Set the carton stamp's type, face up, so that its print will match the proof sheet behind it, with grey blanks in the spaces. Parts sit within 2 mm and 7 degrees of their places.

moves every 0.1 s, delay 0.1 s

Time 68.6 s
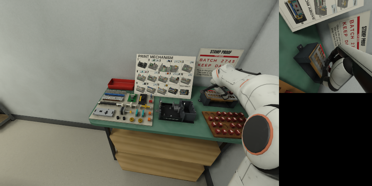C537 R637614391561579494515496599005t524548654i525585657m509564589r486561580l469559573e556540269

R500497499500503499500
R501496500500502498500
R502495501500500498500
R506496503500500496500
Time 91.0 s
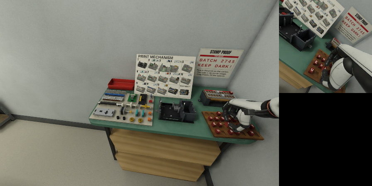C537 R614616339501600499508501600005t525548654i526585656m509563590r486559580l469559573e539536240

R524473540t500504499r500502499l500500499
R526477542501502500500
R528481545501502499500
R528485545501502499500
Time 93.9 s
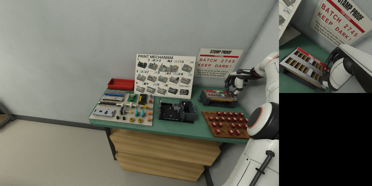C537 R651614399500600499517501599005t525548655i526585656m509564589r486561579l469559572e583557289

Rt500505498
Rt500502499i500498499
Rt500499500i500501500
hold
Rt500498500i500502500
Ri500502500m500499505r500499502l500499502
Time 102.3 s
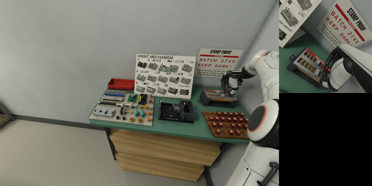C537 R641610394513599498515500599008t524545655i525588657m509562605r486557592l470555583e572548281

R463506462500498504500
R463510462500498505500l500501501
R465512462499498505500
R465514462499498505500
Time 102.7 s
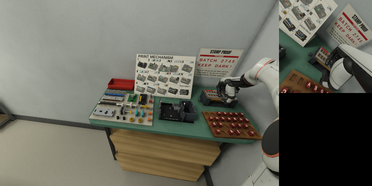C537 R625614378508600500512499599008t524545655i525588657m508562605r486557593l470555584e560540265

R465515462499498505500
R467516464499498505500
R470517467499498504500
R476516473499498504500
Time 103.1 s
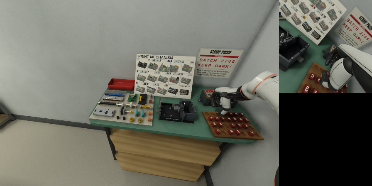C537 R610621362503600501509499600008t524545655i525588657m508562605r486557593l470556585e550536251

R484513482
R492508492499499502500
hold
hold
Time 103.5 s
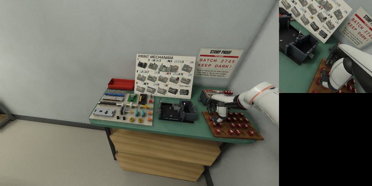C537 R604625356500600501507499600008t524545655i525588657m508562605r486557593l470556585e545536244

hold
hold
R501504499
R502507499
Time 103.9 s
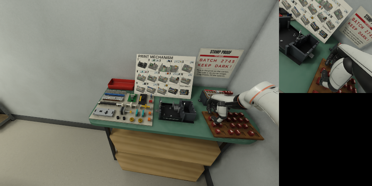C537 R604626356500600500507500600008t524545655i525588657m508562605r486557593l470556585e545536245

R501508499500501500500
R500506500
hold
hold
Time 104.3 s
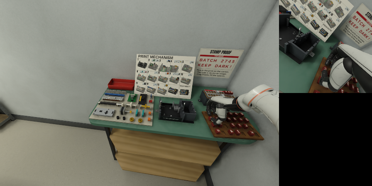C537 R604629356500600500508500600008t524545655i525588657m508562605r486557593l470556585e546536246

hold
Rt500505500i500495500
R500500499
Ri500495500
Rt500499500i500499499
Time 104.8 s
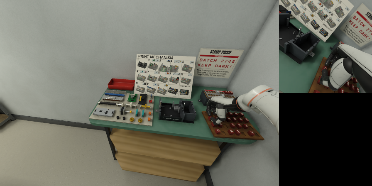C537 R604629356500600500508500600003t524549655i525586657m508562605r486557593l470556585e546536246

Rt500501499i500497498m500500499r500500499l500500499
Rt501503497i501495497m501500495r500500496l501500496
R500495500l501501496
R501486501t501505498m500500495r500500496l501501496
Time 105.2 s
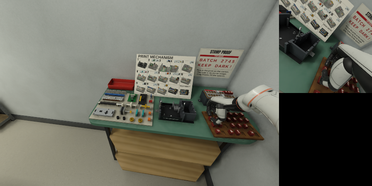C537 R604629356500600500508500600004t525548654i526585656m509562602r486557591l470556582e546536246

R506475506m500500496r500500496l501501496
R513466515t500505499m500500496r500500496
R520465524499501500500m500500496r500501496l500501497
R527468531500502500500m500500496r499501496l500501497
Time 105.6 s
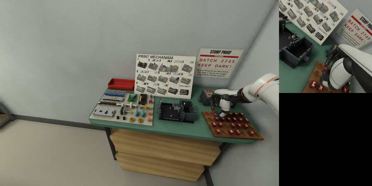C537 R608617361500600500508500600004t525548655i526585656m509562596r486557586l470557577e547536247

R531475536t500505498m500500496r499501496l500501497
R534480539500502500500m500501496l500501497
R535486541500502500500m500501497r500502498l500501498
R535490541501502499500
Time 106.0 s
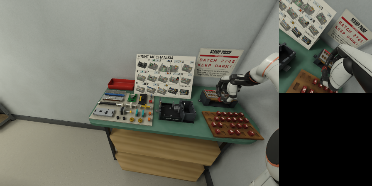C537 R622607376499600498511502599004t524548655i526585656m509563591r486558581l469559573e558538261

R535495541502502499500i500496499m500501499r500502499
R535498541502502499500
R531504536502502499500
R523510526502502499500
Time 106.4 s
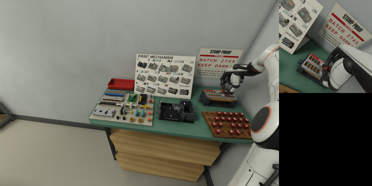C537 R639606396499600498514502599005t524548655i525585657m509564589r486560580l469559573e576551284

R514512516
R505511506
R500508500
R499503499
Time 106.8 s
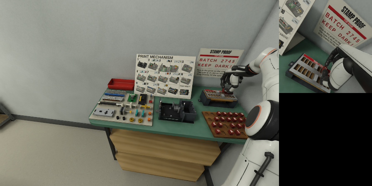C537 R643610400500600499515501599005t524548655i525585657m509564589r486560580l469559573e579554287

hold
hold
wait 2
R499500499500501500500
R499501498500502500500
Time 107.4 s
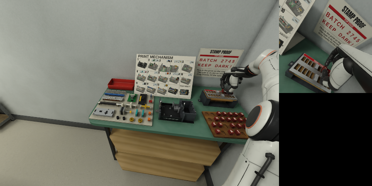C537 R643611400500600500515500599005t524548655i525585657m509564589r486560580l469559573e578554287

R499502498500503500500
R500503499
R500504499
R500505499
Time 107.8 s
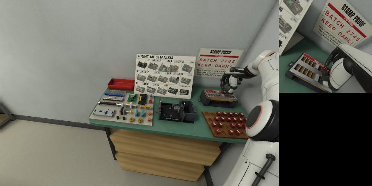C537 R643612400500600500518500598005t524548655i525585657m509564589r486560580l469559573e578553286

R500504499
hold
hold
hold
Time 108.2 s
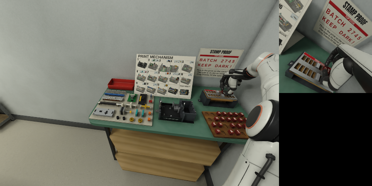C537 R643614400500600500518500598005t524548655i525585657m509564589r486560580l469559573e578553286

Rt500502499i500497499
Rt500501500i500499500
Rt500499500i500501500
Rt500498500i500502500
Rt500497500i500503500
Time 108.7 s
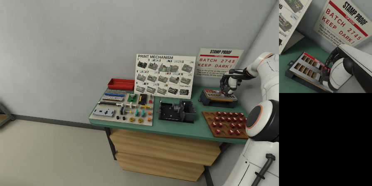C537 R643614400500600500518500598005t524548655i525585657m509564589r486560580l469559573e578553286

Rt500498500m500498507r500499502l501497503
Ri500501499m500499508r500497509l501496505
Rm500500509r500499507l501498508
R498496498m500500508r500499504l500499505
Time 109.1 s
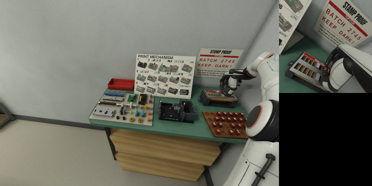C537 R643614400500600500518500598008t524545655i525588657m509563596r486558586l470556577e578553286

R496490495m500500503r500500503l501499503
R491487487500499500500m499500503l500500503
R483491474500498500500m499500503r500500503l501500503
R477498465500497500500m500500503r500500503
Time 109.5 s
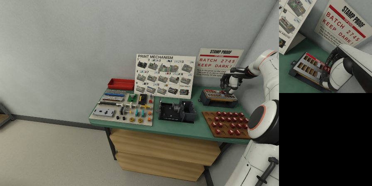C537 R640610396500600500517500598008t524545655i525588657m509562602r486558590l470555583e576551284

R474503460500497500500m500500502l500500501
R474508460499498500500r500499502
R474512460499498501500
R474514461499497501500
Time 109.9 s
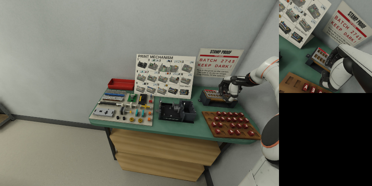C537 R629613380501600501514499599008t524545655i525588657m509562605r486557593l469555584e565542269

R474515460499497501500
R475516462498497501500
R476518464498497501500
R481517471
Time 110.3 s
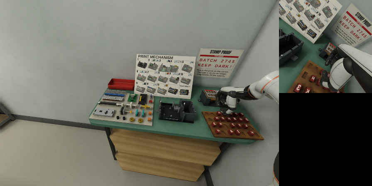C537 R618620363501600501510499600008t524545655i525588657m509562605r486557594l469555584e554537255

R487514479499498501500
R493509488
R497504495
hold
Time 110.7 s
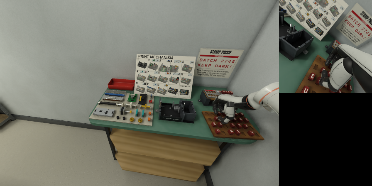C537 R612626356500600501508499600008t524545655i525588657m509562605r486557594l469555584e548536249

R500500500499500500500
R500500500
hold
hold
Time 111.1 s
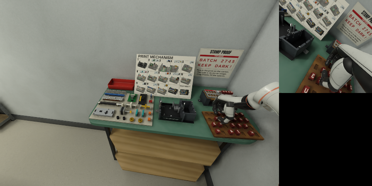C537 R612626356500600500507500600008t524545655i525588657m509562605r486557594l469555584e548536249

R500502500
R500505500
R500507499
R500506499
hold
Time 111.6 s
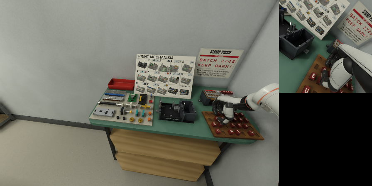C537 R612628356500600500507500600008t524545655i525588657m509562605r486557594l469555584e549536249

hold
hold
Rt500505500i500495500
hold
Rt500504500i500495500
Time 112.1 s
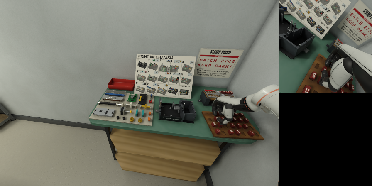C537 R612629356500600500507500600007t524546655i525587657m509562605r486557594l469555584e549536249

Rt500499499i500499499
Rt501501498i501497498m500500499r500501499l501501499
Rt501503497i501495497m500500495r500500496l501501496
R500495500
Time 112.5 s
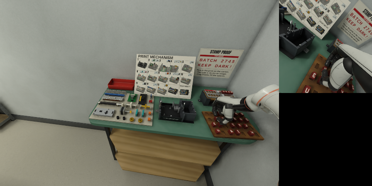C537 R612629356500600500507500600004t524548655i525585657m509562605r486557593l470555584e549536249

R500487500t500505498m500500495r500500496l501501496
R502476504m500500496r499500496l501501497
R507464511500501500500m500500496r499500496l501501497
R512460521m500500496r500501496l500501497
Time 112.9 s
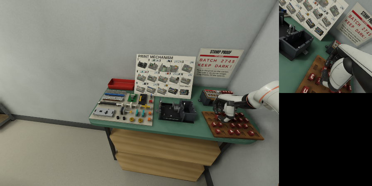C537 R613623357500600500508500600004t524548654i525584656m509562598r486557588l470557579e549536249

R517461530500501500500m500500496r500501496l500501497
R521469537500502500500m500500496r500501496l500501497
R523476541500502500500m500501496r500501497l500501497
R525483544500502500500
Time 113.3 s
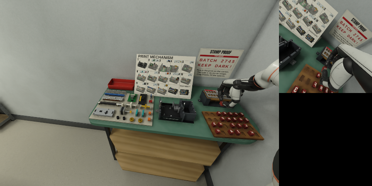C537 R621606371500600499510501599004t524548654i525584656m509562592r486558582l470558574e559539262

R526489546501502499500m500502498r499502498
R527496546502502499500
R526503546502502499500
R522511539r500502499
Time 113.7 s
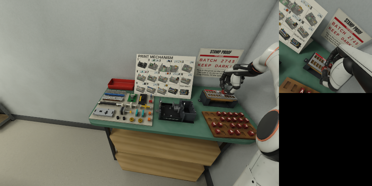C537 R631602388500600498513502599005t524548654i525584656m509564589r486560580l469559573e569545275

R514517526502501499500
R508517514502501499500
R503514504
R501509500
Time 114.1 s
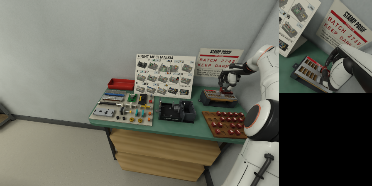C537 R638608400500600498514502599005t524548654i525584656m509564589r486561580l469559573e576553287

R500504499
hold
hold
hold
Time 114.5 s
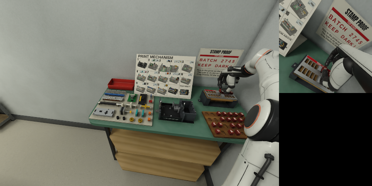C537 R639611401500600499514500599005t524548654i525584656m509564589r486561580l469559573e576553286

hold
R500500499500501500500
R500501498500502500500
R500502498500502500500
R499503499
